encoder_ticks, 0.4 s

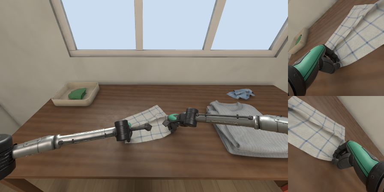R joints 85 43 -113 91 47 -38 61, 552 -156 814, -3 -1 -100, 97 24 -3, 7, tips 15 36 124, 21 58 124, 4 60 124, -12 55 122, -28 58 109. L joints 64 35 -90 100 26 -74 87, 496 83 815, -2 0 -100, -98 -18 2, 5, tips 15 -36 124, 21 -55 125, 4 -57 125, -13 -52 122, -27 -54 109. Torso joints 297. Base. Head 0 32. Camera 121 0 1368, 81 0 -59, 0 -100 0
3019,2536,766,3085,2577,1614,2747,7,15,36,124,21,58,124,4,60,124,-12,55,122,-28,58,109,2780,2448,1029,3191,2347,1206,3042,5,15,-36,124,21,-55,125,4,-57,125,-13,-52,122,-27,-54,109,297,0,0,2048,2048,2412

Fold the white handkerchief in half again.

3020,2538,766,3086,2581,1613,2744,0,17,50,120,21,52,123,4,57,124,-12,55,122,-28,57,109,2781,2449,1031,3194,2350,1204,3040,0,16,-49,119,20,-49,123,4,-53,124,-13,-51,122,-27,-53,109,297,0,0,2048,2048,2413
